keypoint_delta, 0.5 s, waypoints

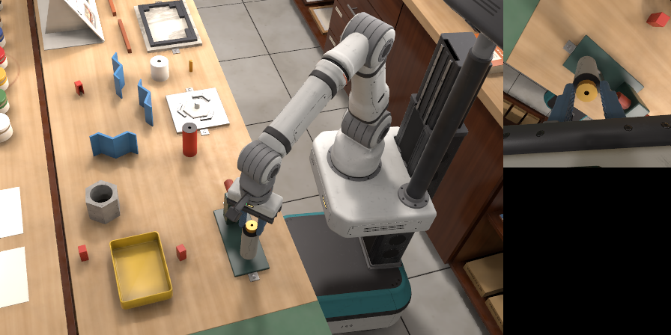R 80 1102 744, 0 100 0, -89 0 46, 34. Camera 1256, 6 77 64, 100 -7 0

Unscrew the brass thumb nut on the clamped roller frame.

R500500500470500515530500484
